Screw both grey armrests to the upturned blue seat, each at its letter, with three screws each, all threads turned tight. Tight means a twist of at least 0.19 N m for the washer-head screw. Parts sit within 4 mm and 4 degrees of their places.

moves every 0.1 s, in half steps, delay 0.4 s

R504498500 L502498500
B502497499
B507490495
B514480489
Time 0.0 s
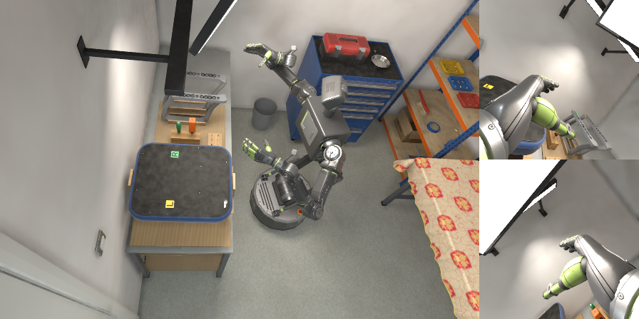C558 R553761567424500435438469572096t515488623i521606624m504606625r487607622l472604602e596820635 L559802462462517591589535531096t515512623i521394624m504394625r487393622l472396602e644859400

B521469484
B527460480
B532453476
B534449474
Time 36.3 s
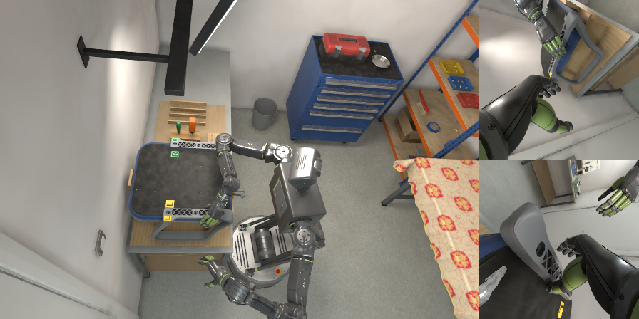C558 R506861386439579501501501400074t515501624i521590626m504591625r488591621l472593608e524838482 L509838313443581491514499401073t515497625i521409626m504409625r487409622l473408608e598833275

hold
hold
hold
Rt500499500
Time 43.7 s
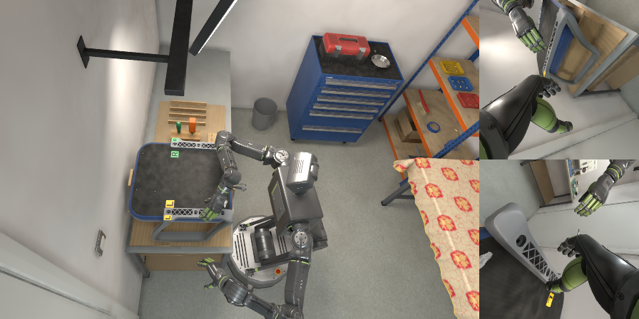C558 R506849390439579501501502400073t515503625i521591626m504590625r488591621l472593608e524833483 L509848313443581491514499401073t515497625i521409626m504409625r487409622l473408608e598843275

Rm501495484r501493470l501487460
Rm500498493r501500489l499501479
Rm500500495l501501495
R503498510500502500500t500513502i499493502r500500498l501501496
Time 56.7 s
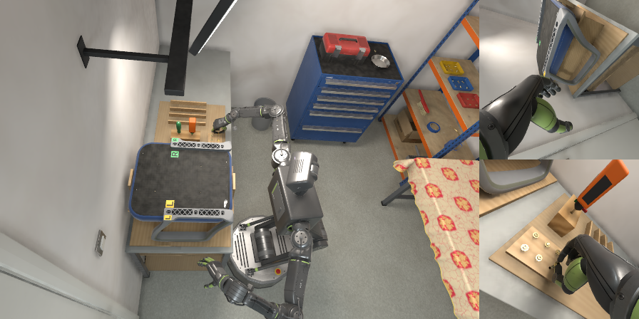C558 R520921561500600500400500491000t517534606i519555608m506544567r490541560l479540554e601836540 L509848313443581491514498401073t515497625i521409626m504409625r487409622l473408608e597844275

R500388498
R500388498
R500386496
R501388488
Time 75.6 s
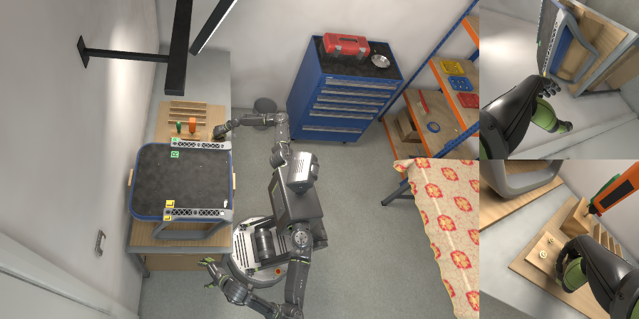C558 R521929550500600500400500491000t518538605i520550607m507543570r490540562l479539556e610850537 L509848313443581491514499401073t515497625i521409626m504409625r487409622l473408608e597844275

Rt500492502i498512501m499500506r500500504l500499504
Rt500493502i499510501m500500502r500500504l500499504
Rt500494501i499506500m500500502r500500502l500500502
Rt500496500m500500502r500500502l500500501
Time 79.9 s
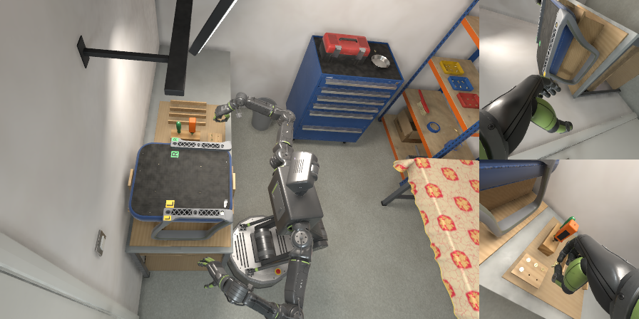C558 R521876550499600500400499491000t518534607i519555608m506544568r490541560l478540555e615844538 L509848313443581491514499401073t515497625i521409626m504409625r487409622l473408608e597844275

R466454409500492500500
R462470402500492500500
R461484400500494500500
R463494400500494500500
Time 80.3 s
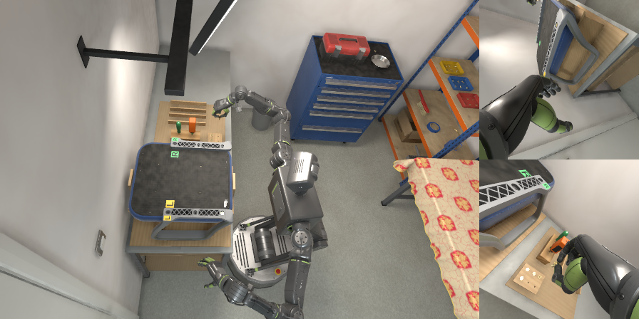C558 R517857541500600499401500489000t518534607i519555609m507544567r490542560l479540554e607841539 L509848313443581491514498401073t515497625i521409626m504409625r487409622l473408608e597844275

R463498398500492500500
R463498398500492500500
R461498396498492502500
R463498400498494502500
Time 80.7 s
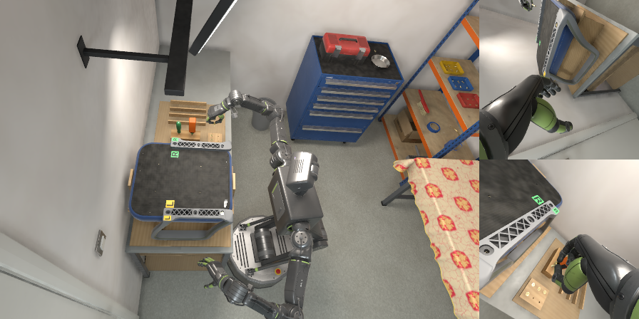C558 R509850521500600500401500484000t518534607i519555609m507544566r490542560l479540554e596837539 L509848313443581491514498401073t515497625i521409626m504409625r487409622l473408608e597844275

R465498400500494500500
R463496400500492500500e424474471
R463498398500492502500e425474467
R465496400500494502500
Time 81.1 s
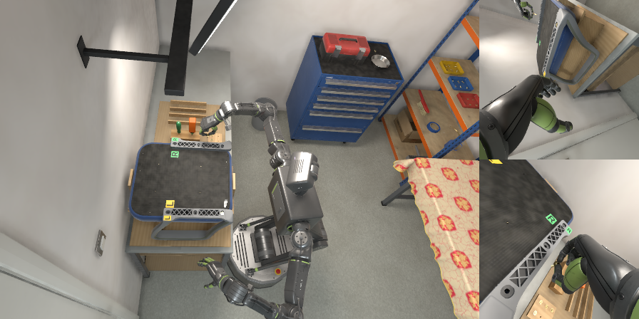C558 R500850499500600500402500479000t518534607i519555609m507544566r490542560l479540554e583833538 L509848313443581491514498401073t515497625i521409626m504409625r487409622l473408608e597843275

R465500398500494500500
R463496398500492502500
R465498400498492502500
R465498400498494500500e433478440
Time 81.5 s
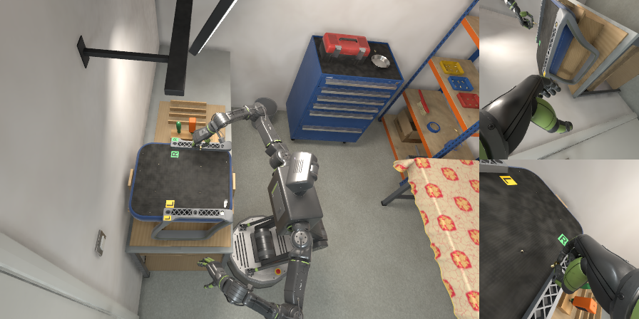C558 R492850477500600500404500474000t518534607i519555609m507544566r490542560l479540554e567828532 L508848313443581491514498401073t515497625i521409626m504409625r487409622l473408608e597844275

R465498400500494500500
R465496400500492502500
R465498400500492502500
R464498402500494502500
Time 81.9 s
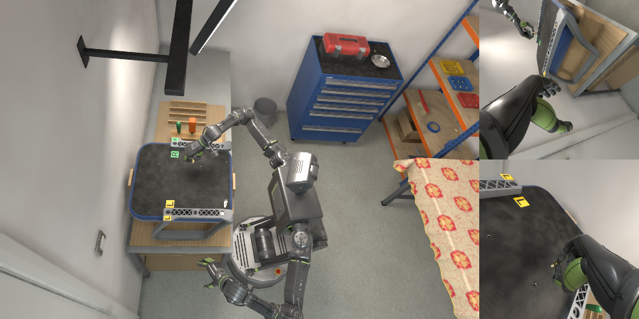C558 R483850456500600500405500468000t518534607i519555609m507544566r490542560l479540554e550825521 L508848313443581491514499401073t515497625i521409626m504409625r487409622l473408608e597844275

R464498402500494502500
R464498402500494502500
R465498400500492500500e464488408
R464498402498492500500
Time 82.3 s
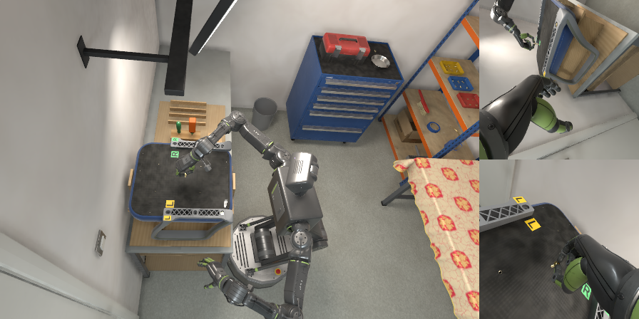C558 R475850434500600500407500464000t518534607i519555609m507544566r490542560l479540554e536821506 L509848313443581491514499401073t515497625i521409626m504409625r487409622l473408608e597844275

R466498407498494502500
R470500413500494502500
R476506428500496502500
R488518451
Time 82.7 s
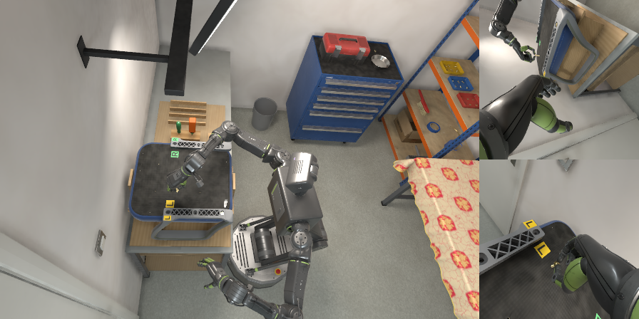C558 R467850412501600500409501459000t518534607i519555609m507544566r490542560l479540554e526819486 L509848313443581491514499401073t515497625i521409626m504409625r487409622l473408608e598844275

R496518476498498502500
R501508494t500503499i500497498m500500501
Rl500500501
hold
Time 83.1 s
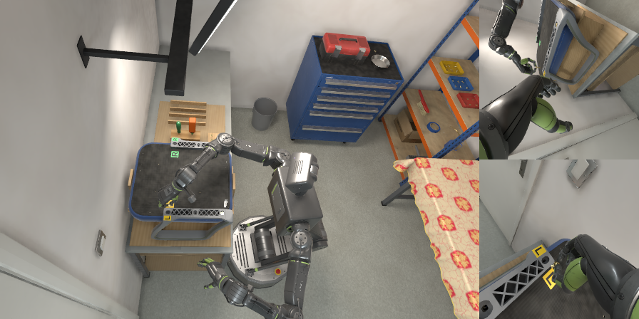C558 R460851393501600500411501455000t518534607i519555609m507544566r490542560l479540554e522819466 L509848313443581491514499401073t515497625i521409626m504409625r487409622l473408608e598843275

Rm500500501r499500501
hold
hold
hold
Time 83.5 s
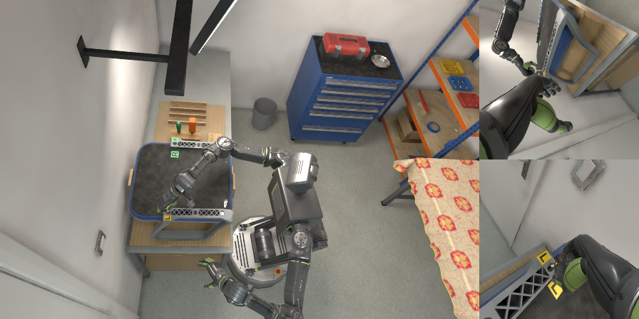C558 R459853390500600500411500454000t518534607i519555608m507544567r490542560l479540554e522820463 L509848313443581491514499401073t515497625i521409626m504409625r487409622l473408608e598843275

hold
R503498506
hold
hold
R502496504
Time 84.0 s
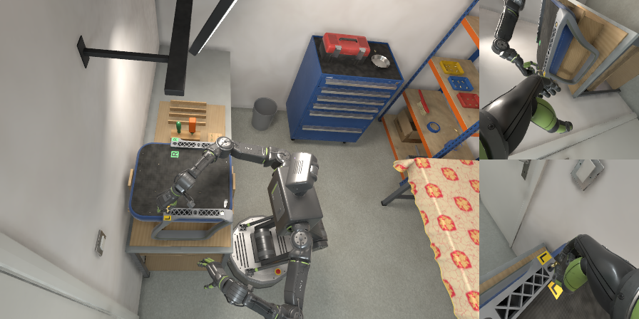C558 R459853389500600500411500454000t517534607i519555608m507544568r490542560l479540555e522820463 L509848313443581491514499401073t515497625i521409626m504409625r487409622l473408608e598843275

hold
hold
hold
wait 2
R502502502500500498500
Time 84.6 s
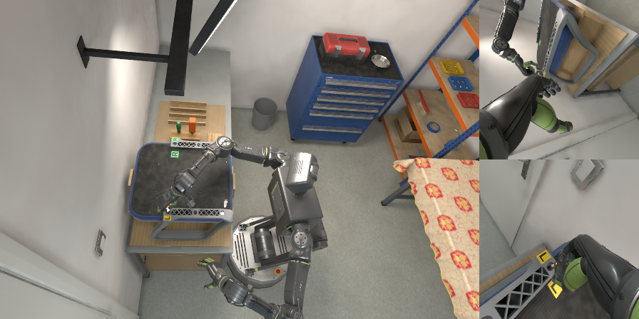C558 R459853390500600500411500454000t517534607i519555608m507544568r490542560l479540555e522820464 L509848313443581491514499401073t515497625i521409626m504409625r487409622l473408608e598843275

R502504502501500494500
R504504500499500494500
R504502500499500494500
R504506502
R502510502
R502514504
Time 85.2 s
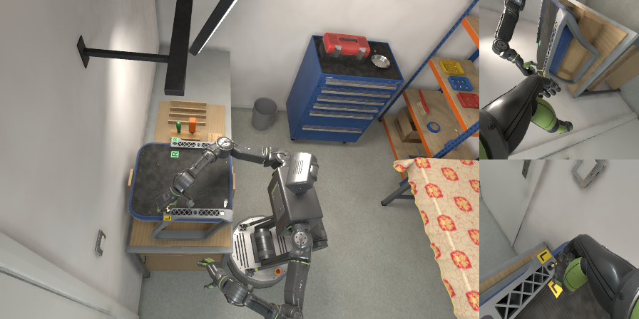C558 R459854390503600500411502454000t517534607i519555608m507544568r490542560l479540555e522821463 L509848313443581491514499401073t515497625i521409626m504409625r487409622l473408608e598843275

R502514504
R502512502
R504510500
R504508500e500498498
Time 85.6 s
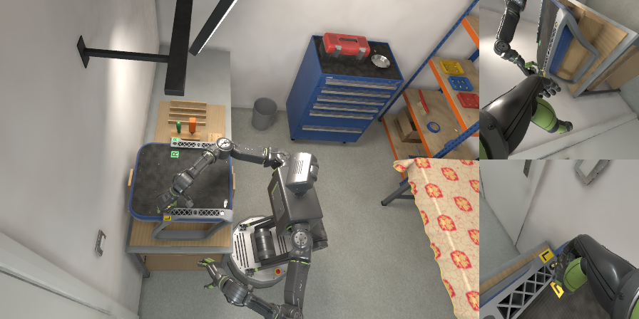C558 R459856390505600499411504454000t517534607i519555608m507544568r490542560l479540555e522822463 L509848313443581491514499401073t515497625i521409626m504409625r487409622l473408608e598843275

R502506502
R502504502
hold
R502502504
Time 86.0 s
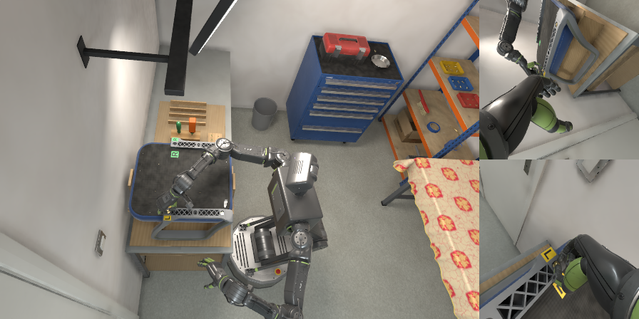C558 R459859390505600499411504454000t517534607i519555608m507544568r490542560l479540555e521823463 L509848313443581491514499401073t515497625i521409626m504409625r487409622l473408608e598843275

hold
hold
hold
hold
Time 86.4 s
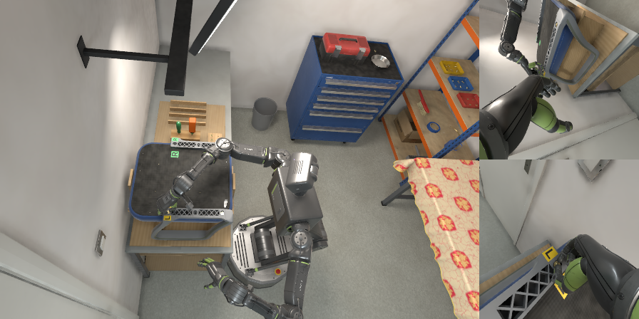C558 R459860390505600499411504454000t517534607i519555608m507544568r490542560l479540555e521823464 L509848313443581491514499401073t515497625i521409626m504409625r487409622l473408608e598844275

R502498502
R502500502i500498499
Rt500501500i500499500
Rt500499500i500501500
Rt500496501i500503500
Rt500494500i499506500
Ri499510500m500500502r500500502l500500502
Ri499510500l500499503
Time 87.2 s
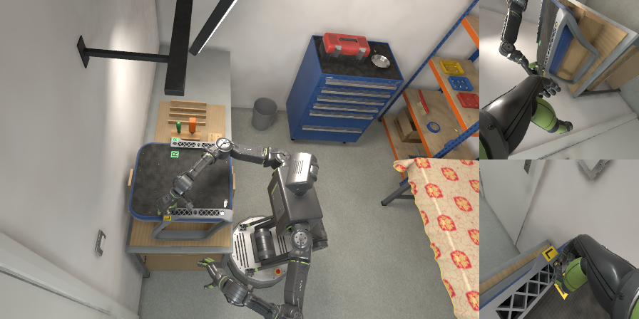C558 R459861390505600499411504454000t517534607i519555608m507544568r490542560l479540555e521823464 L509848313443581491514499401073t515497625i521409626m504409625r487409622l473408608e598844275

Rt500500499m500501503r500500502
Rt500501499i500501499m500500504r500500502l501499503
Ri500498500m500499504r500500502
R504494504t500501500
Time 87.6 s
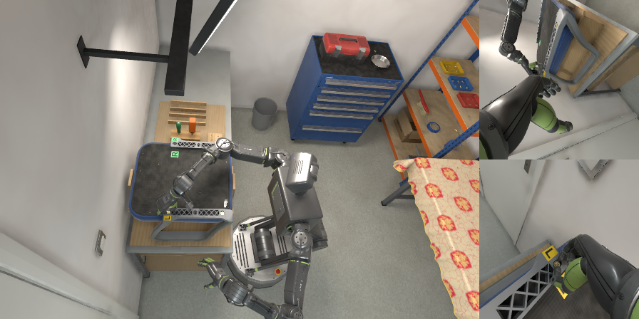C558 R459861390505600499411504454008t517529607i518560608m507544568r490542561l478540555e521823464 L509848313443581491514499401073t515497625i521409626m504409625r487409622l473408608e598844275

R503472506r500499501
R507452515r500499501
R520458546500502500500
R533476579500506500500r500499501
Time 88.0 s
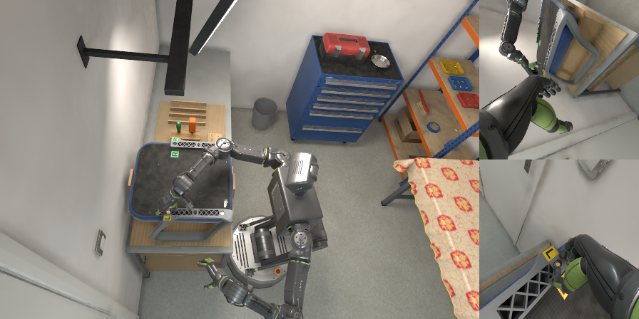C558 R459861390505600499411504454010t517529606i518565608m507544573r490542564l479539559e521823464 L509848313443581491514499401073t515497625i521409626m504409625r487409622l473408608e598844275

R539490600500506502500
R541496604500506500500e525500601
R541500602500506500500e532498595
R543498600500506500500
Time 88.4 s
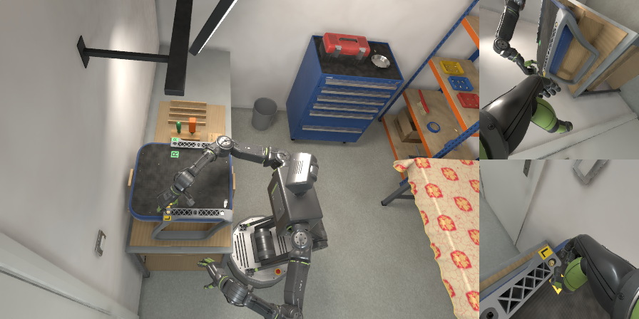C558 R461854393505600499411504455008t517530606i518564608m507543574r490541565l479539559e522821468 L509848313443581491514499401073t515497625i521409626m504409625r487409622l473408608e598844275

R543498602500504500500
R541498604500504500500
R541500604502506498500
R541498602502506498500
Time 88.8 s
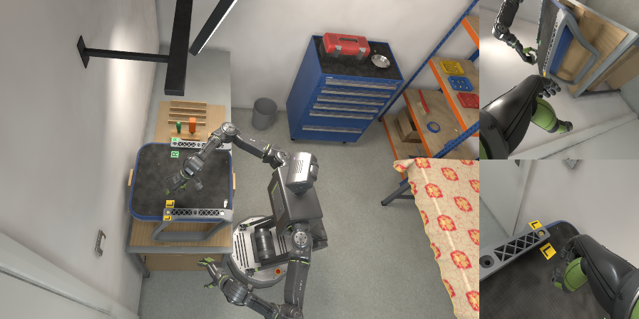C558 R469853415503600499409503459008t517530606i518564608m507543574r490540566l479539559e527821490 L509848313443581491514499401073t515497625i521409626m504409625r487409622l473408608e598843275

R541498602500506500500
R543498602500506500500e572512571
R543498602500506500500e577510565
R541498602500504500500
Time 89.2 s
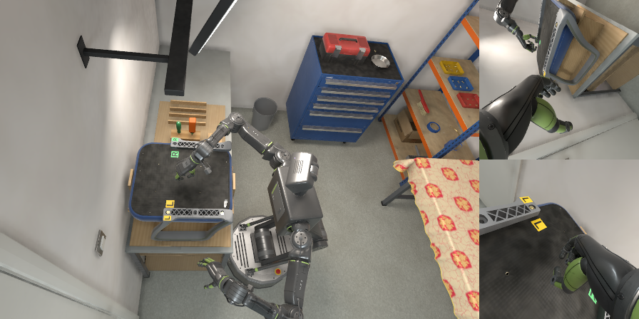C558 R478853436503600499407502463008t517530606i518564608m507543574r490540566l479539559e538823509 L509848313443581491514499401073t515497625i521409626m504409625r487409622l473408608e598844275

R541498602502506500500
R541498600502506500500
R541498600500506500500
R543500602500506500500
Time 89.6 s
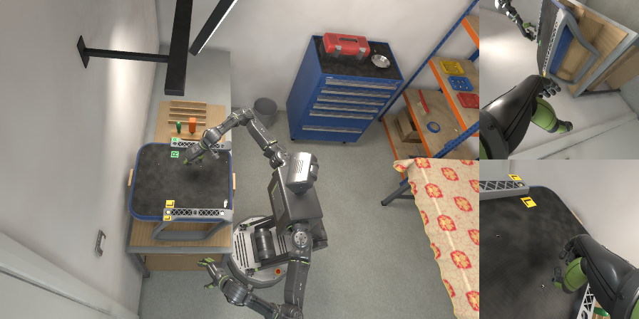C558 R487853458502600499406502467008t517530606i518564608m507543574r490540566l479539559e554826524 L509848313443581491514499401073t515497625i521409626m504409625r487409622l473408608e598844275

R543498600502504500500
R541498600502504500500
R541498600500506500500
R541498600500506500500
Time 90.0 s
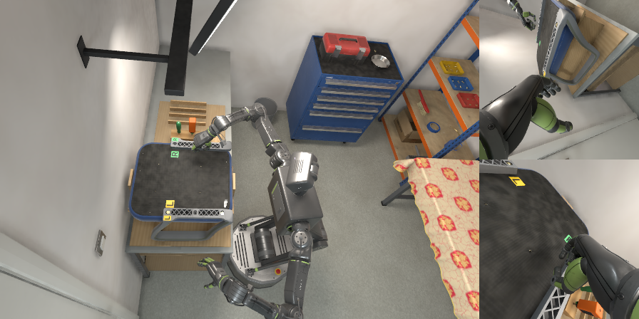C558 R496853479502600499404501471008t517530606i518564608m507543574r490540566l479539559e571831534 L509848313443581491514499401073t515497625i521409626m504409625r487409622l473408608e597844275

R543502600500506500500e566520504
R543506600502506500500e562520502
R541518598502506500500e558520499
R538532594500508500500e554516497
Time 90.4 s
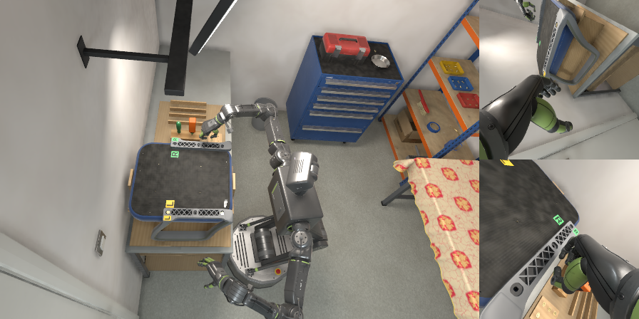C558 R505853501501600499403501475008t517530606i518564608m507543574r490540566l479539559e589835539 L509848313443581491514499401073t515497625i521409626m504409625r487409622l473408608e597844275

R535554583500508500500e555516495
R530570571502506500500e553516493
R523586552502506500500e545514492
R515594535500506502500e539514491
